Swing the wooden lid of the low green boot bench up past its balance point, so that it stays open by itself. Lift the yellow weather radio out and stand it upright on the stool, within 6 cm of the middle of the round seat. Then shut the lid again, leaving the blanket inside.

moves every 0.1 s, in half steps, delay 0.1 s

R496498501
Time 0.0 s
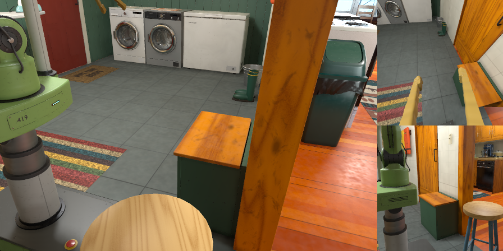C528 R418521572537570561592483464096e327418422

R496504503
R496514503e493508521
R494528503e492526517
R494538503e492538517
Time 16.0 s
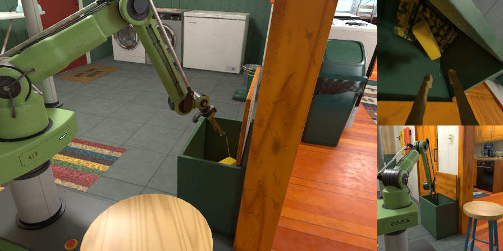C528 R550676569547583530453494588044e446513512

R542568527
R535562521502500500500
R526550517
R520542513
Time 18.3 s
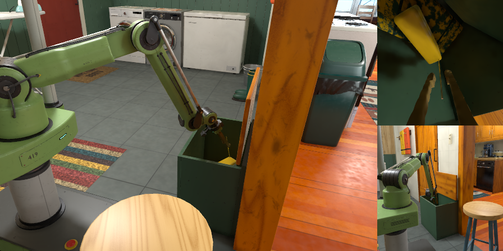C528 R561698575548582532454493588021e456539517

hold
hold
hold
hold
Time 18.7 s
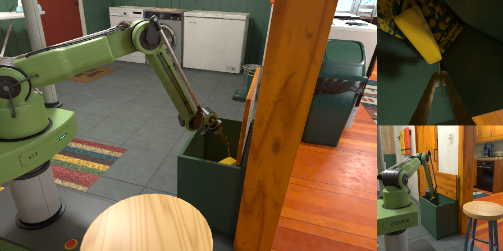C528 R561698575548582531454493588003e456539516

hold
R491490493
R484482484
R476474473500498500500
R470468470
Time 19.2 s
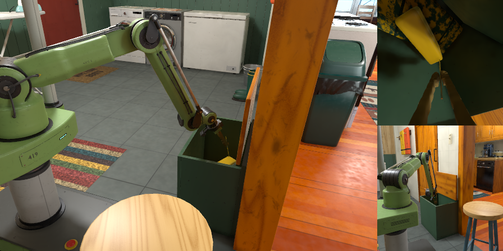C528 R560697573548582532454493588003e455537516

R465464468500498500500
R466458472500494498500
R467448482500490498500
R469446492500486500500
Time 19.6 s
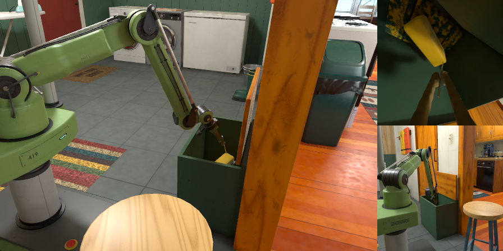C528 R554691567547582533451493587003e454528513

R472452500500486500500
R476460505500486500500
R482468504500488498500
R488474504502490498500
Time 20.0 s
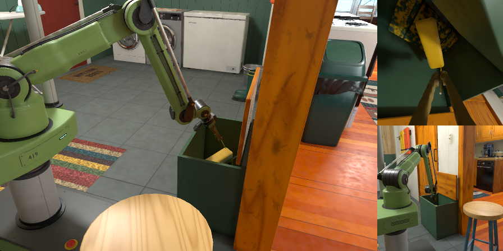C528 R548683567543582537443493582002e451520510

R492482501
hold
hold
hold
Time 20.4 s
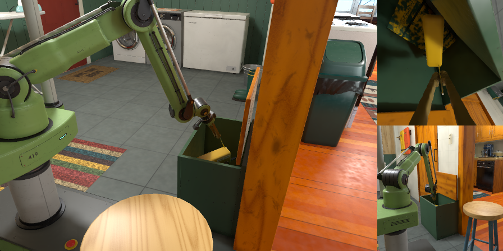C528 R546680567542582539439493579002e450518509

R498482500500496500500
R498474500500490500500
R498464498502486498500
R496458499502482498500
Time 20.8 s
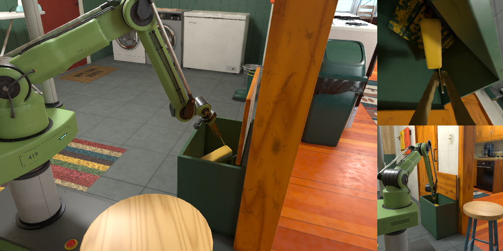C528 R547679567540582540437493577002e450516509

R496450501502478498500
R498446500502474500500
R498442498502472500500
R498440500502474498500
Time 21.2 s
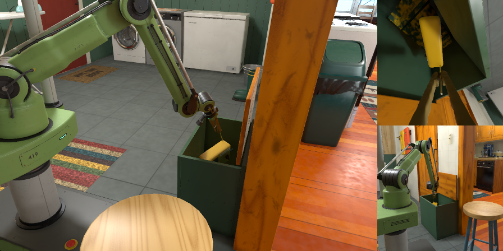C528 R546670568533582546425493566002e449511505

R496430501502478498500
R498422500502482500500
R498408498502488500500
R500398498502494498500
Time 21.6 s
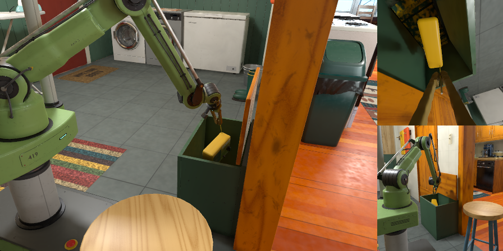C528 R546657568525582552415493552002e445503500

R498388498
R498384498
R497394496500500500500
R497400492
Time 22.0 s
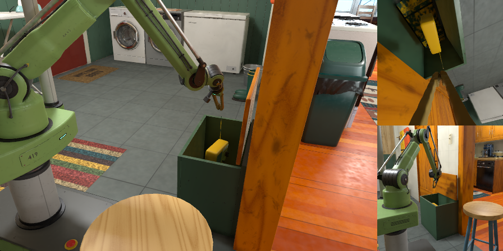C528 R546634567524582553414493550000e436488496

R497436492
R496476497
R500500502
hold
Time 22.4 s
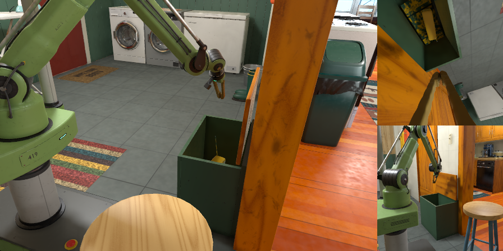C528 R546620566523582552413493550000e429480492

R498498500
R496502501498498500540
R496520503494496499540
R497542506490492499540
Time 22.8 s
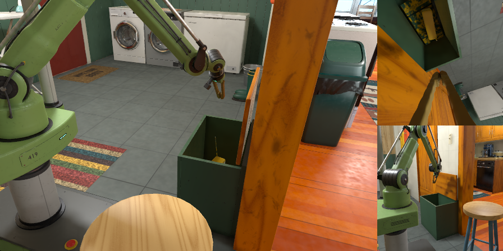C528 R546621566523582552413493549000e429480492

R493566511484488498540
R492584513477484497537
R492598515473482498500
R492604517473480498500
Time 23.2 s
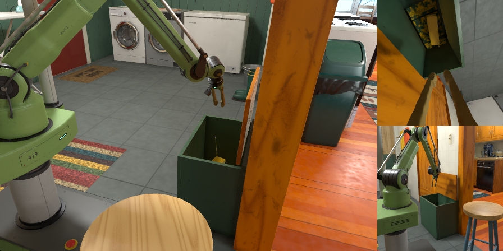C528 R545634568520587545409500542025e434488498

R490606517473480498500
R490602515473480498500
R492602515473482498500
R494598515476484499500
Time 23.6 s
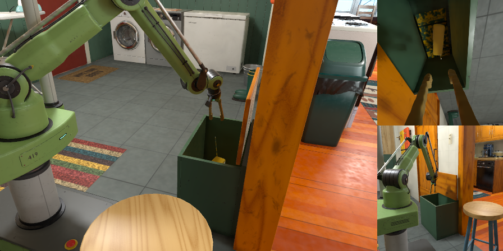C528 R543658571517594530404508527045e442502508

R498592516482488498500
R502584514488492500500
R506576515
R510568513
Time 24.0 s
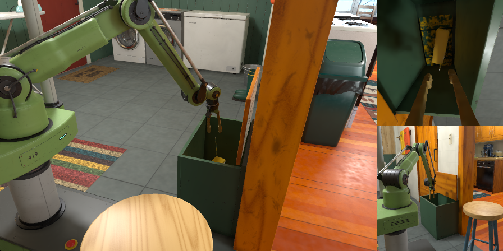C528 R542679575515597519402512516045e447519516

R510558511
R507546509
R505534507
R503524506
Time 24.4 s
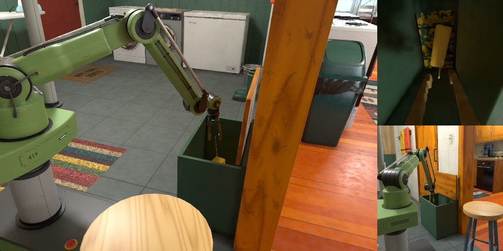C528 R545692577515597518402512516045e451531519

R500510502
R500502500
hold
hold
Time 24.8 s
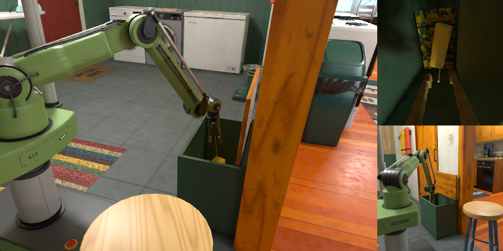C528 R545695578515597518402512516045e452534520

R500500498500500498460
R502502498500500498460
R502500498500500500460
R500498500500500500460
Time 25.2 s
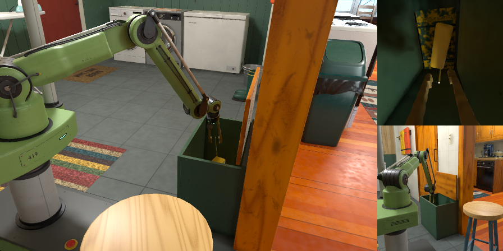C528 R545696577516597518402513516039e452534520

R498498500500500500465
hold
hold
hold
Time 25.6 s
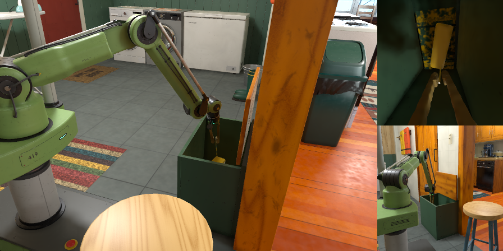C528 R545696577515597518402512516005e452535520

hold
hold
hold
R497496490
R495488478
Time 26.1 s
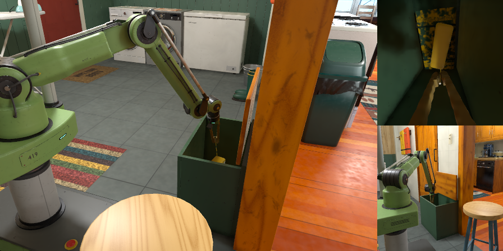C528 R545695577515597518402512516003e452534519

R495478466
R495472462
R497462462
R499456466
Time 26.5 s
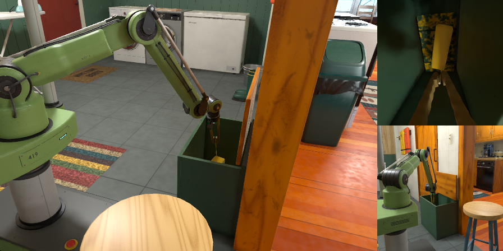C528 R545692571515597518402512516003e452530516

R503450475
R506444487
R507450493
R505464495
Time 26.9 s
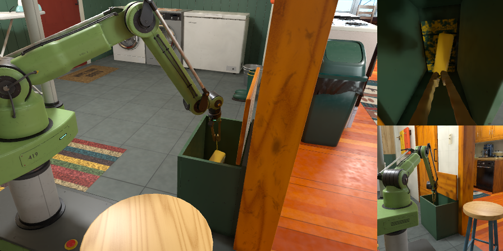C528 R546684566515597518402512516003e451522513

R502480498
hold
hold
hold
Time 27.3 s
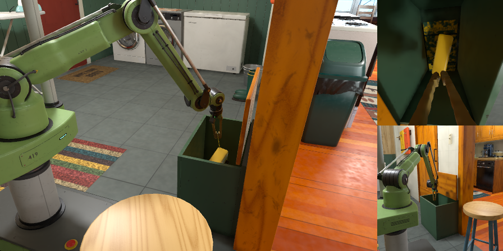C528 R547681565515597518402512516003e450520512

R498476498
R497462496
R497446494
R497438494
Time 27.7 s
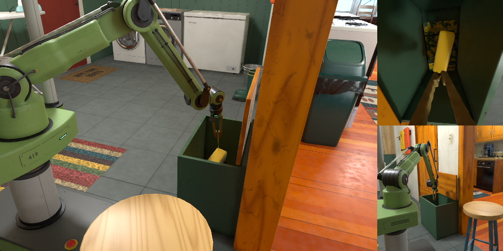C528 R546678565515597518402512516003e450517511

R497424492
R496414488
R494400485
R493392481
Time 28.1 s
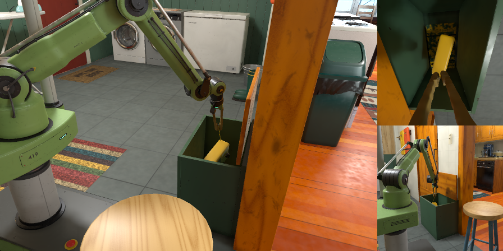C528 R546664563515597518402512516003e445507508

R491386475
R490386469
R487388465
R484390460500502500500
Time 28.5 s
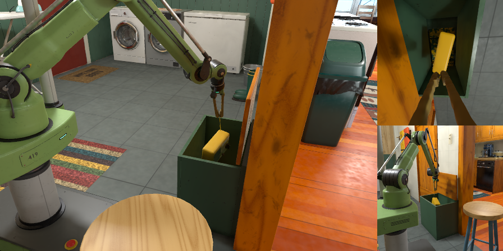C528 R545642558515597518402512516003e436491502

R481392452
R481396446500504498500
R480402440
R475406437500504500500
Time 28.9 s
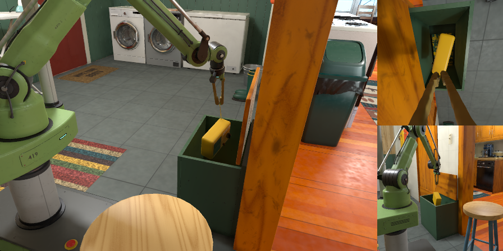C528 R542620548515597518402512518003e424477493

R474410429500504500500
R472414425500504500500
R469420419500504500500
R469426417500504500500
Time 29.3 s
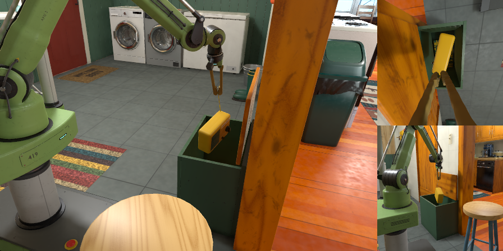C528 R537602533516597517403512520003e412465483

R468432412500504500500
R466436410500506500500
R465440408498506498500
R463444406498506498500
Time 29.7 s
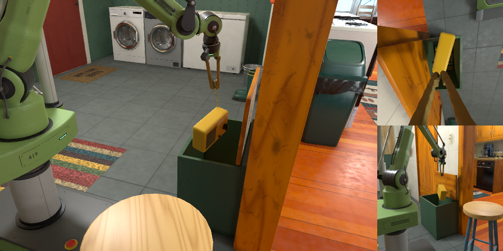C528 R530589514516597517404512524003e398457473

R463448404498506500500
R463448404500506500500
R465450404500506500500
R463450402498506500500
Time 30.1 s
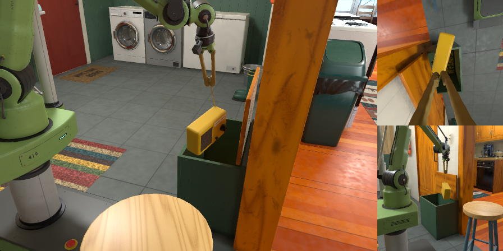C528 R523579493517597516405512528003e385451466

R463452402498506500500
R463454402498506500500
R465456402498506500500
R462460400498508500500
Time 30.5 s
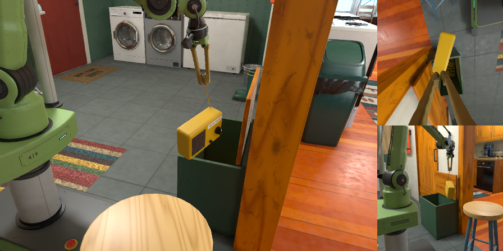C528 R516571472518597516406512532003e373448461

R462462398498508500500
R462464398498508500500
R462466400498508500500
R462466398498508498500
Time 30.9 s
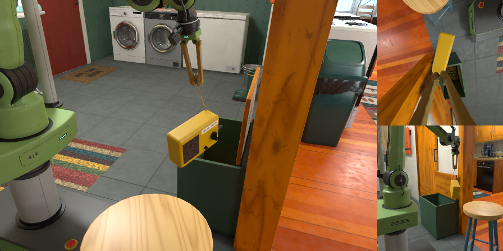C528 R508564450518597515408512537003e363446458

R462470396498508498500
R462472396498508500500
R464476396498510500500
R464478396498510500500
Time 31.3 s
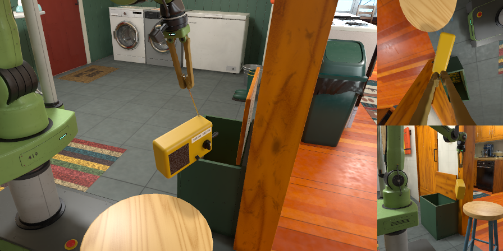C528 R500560428520597514410512542003e357446458

R462480396498510500500
R460482394498510500500
R460484394498510500500
R461486394498510500500
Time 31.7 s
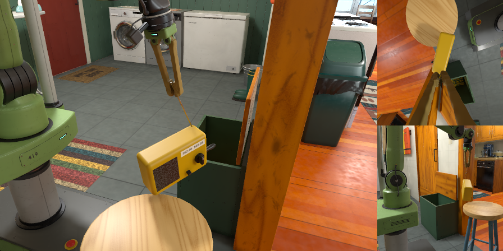C528 R493557405521597512414512549003e356446457

R463490394498510502500
R463492394498510502500
R464492400498512500500
R465492408498510500500
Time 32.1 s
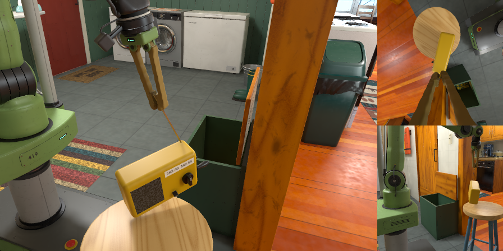C528 R485557382521597511417512555003e359446453

R469494417498508500500
R474496427498508500500
R478494442498508500500
R483492452
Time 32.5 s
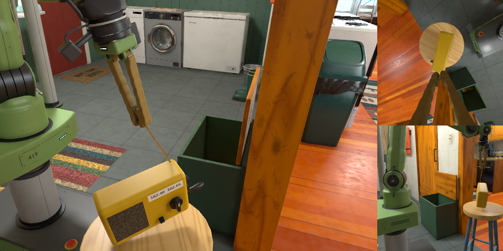C528 R478558364522597509421512560003e361447449

R487492465498502500500
R489492477500502500500
R492490489500502500500
hold
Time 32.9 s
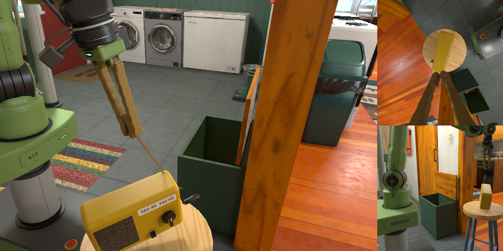C528 R476558356522597508423512562003e363447446

hold
hold
hold
hold
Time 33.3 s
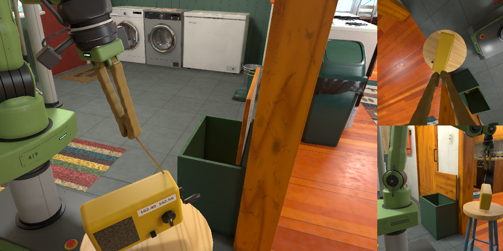C528 R476558355522597508423512563003e363447445

hold
R496488501
hold
hold
hold
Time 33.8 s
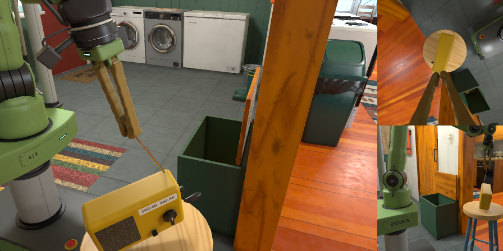C528 R476558356522597508423512562003e363447446

R500504500
R506518501
R511522507
R512516515
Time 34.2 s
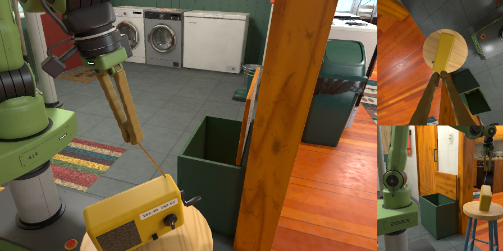C528 R477562356522597508423512563003e365448444

R511510519
R511506523500500498500
R511502525
R513502524
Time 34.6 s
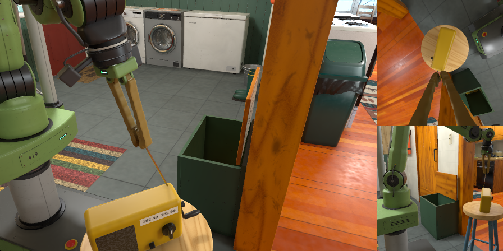C528 R480566360522597507423513563003e366448444

R513504524
R511504525
R511504525
R513506524
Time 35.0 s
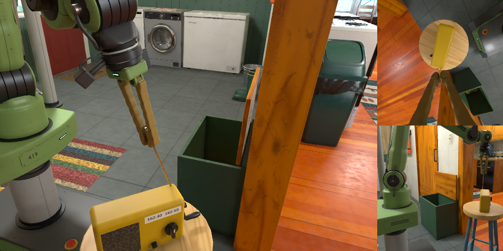C528 R483568365522597507423513563003e367448444

R513510522
R513514520
R510514515
R505512507
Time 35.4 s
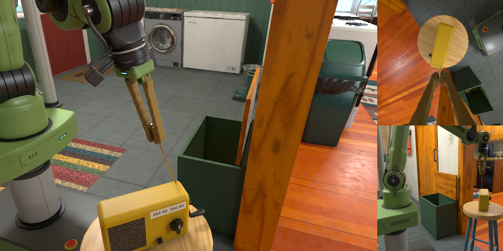C528 R486569369522597507423513563004e367448445

hold
hold
R498506500500500500538
R496498501
R496496501
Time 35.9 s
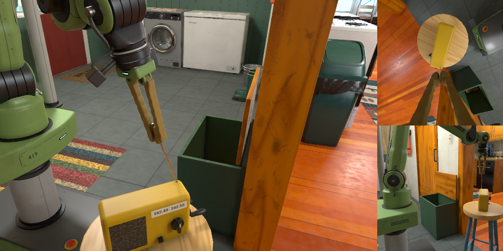C528 R486569370522597508423513563004e367448445

hold
hold
hold
hold
